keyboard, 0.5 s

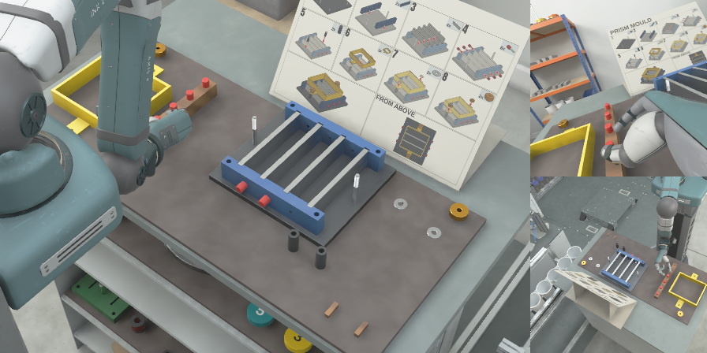R -191 1009 1053, -34 52 79, 92 0 39, 15, tips 16 26 125, 15 68 125, 7 43 74. Base. Camera 1079, 0 74 67, 100 0 0

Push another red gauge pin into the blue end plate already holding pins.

> a5 f18 w9 q1 x1
